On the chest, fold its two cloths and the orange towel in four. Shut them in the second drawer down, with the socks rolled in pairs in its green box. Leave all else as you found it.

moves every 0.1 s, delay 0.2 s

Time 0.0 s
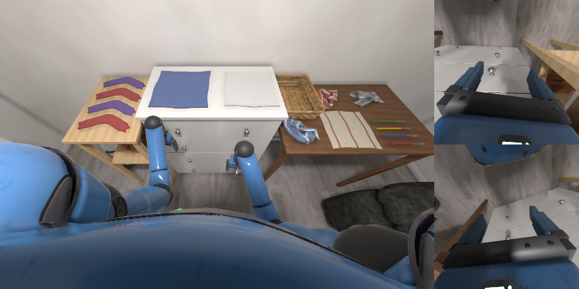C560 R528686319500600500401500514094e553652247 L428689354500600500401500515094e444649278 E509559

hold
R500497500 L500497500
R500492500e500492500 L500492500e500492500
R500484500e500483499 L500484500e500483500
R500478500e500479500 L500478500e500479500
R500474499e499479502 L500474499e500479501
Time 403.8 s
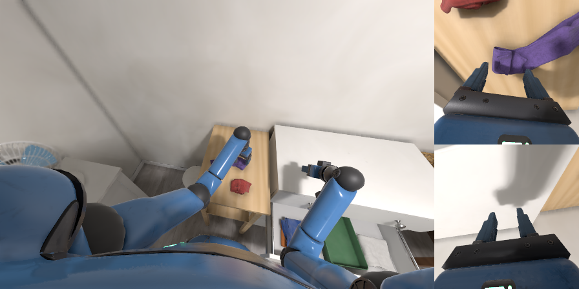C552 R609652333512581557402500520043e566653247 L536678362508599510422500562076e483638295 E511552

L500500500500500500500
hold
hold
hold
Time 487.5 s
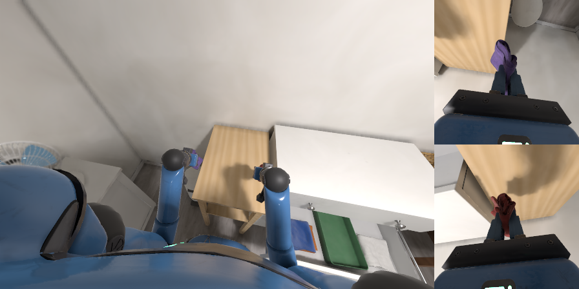C552 R554652330511583555402500520016e556655237 L471651349511582556402500520012e451655256 E511552

hold
hold
R500500500
hold
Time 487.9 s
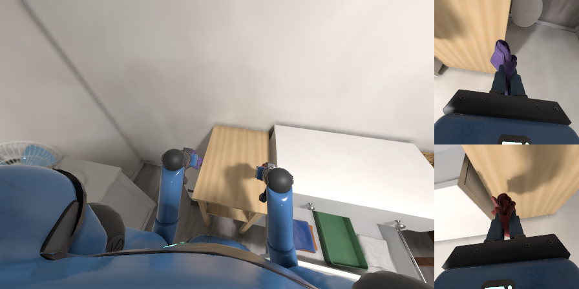C552 R555652330511582556402500520016e556655237 L471651349511582556402500520012e451655256 E511552

B495496500
B487489500
B479482500
B473477500
B467472500
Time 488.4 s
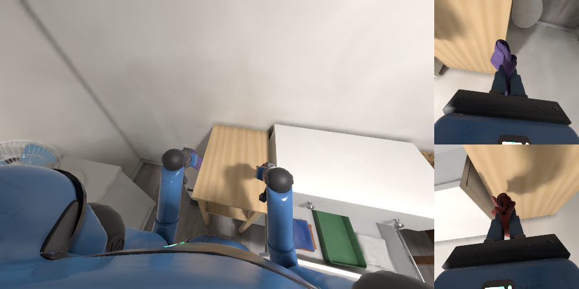C552 R555652330512583555402501520016e557655235 L472652348512582556402500520012e452655254 E511552

B464469500
B463469500
B465470499
B467472499
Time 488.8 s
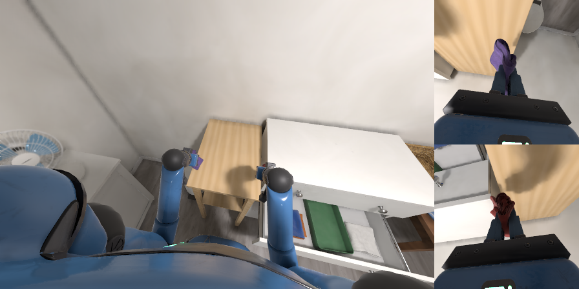C552 R555652330511582556402500520016e556655237 L471651349511582556402500520012e451655256 E511552

B472476500
B478481500
B485487500
B493494500
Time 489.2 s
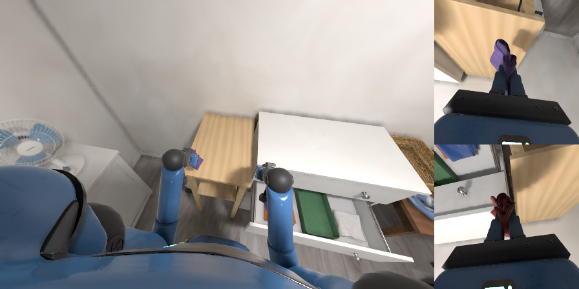C552 R554651331511582556402500520016e555655238 L471651349511582557402500520012e451655257 E511552

B499495500
B500487500
B500475500
B500465500
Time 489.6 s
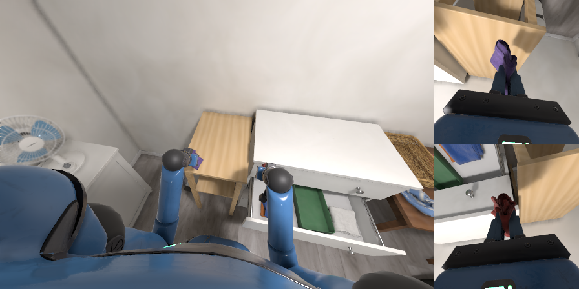C552 R555651331511582556402500520016e556655238 L471651349511582557402500520012e451655257 E511552

B500457500
B499451500
B500448500
B500448500
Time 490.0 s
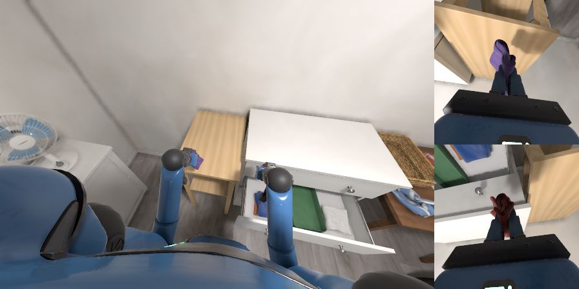C552 R555652330512582556402500520016e556655237 L471651349511582556402500520012e451655256 E511552

B500449500
B500453500
B500460499
B500468499
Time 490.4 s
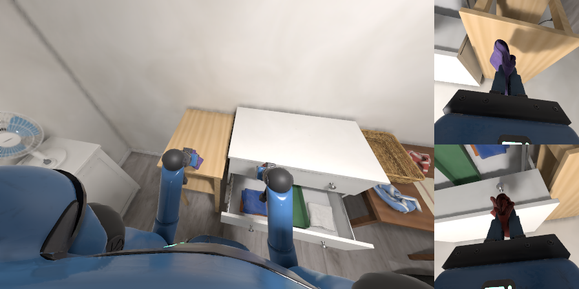C552 R555652330511582556402500520016e556655237 L471651348511582556402500520012e451655256 E511552

B500477500
B500489500
hold
B500500500
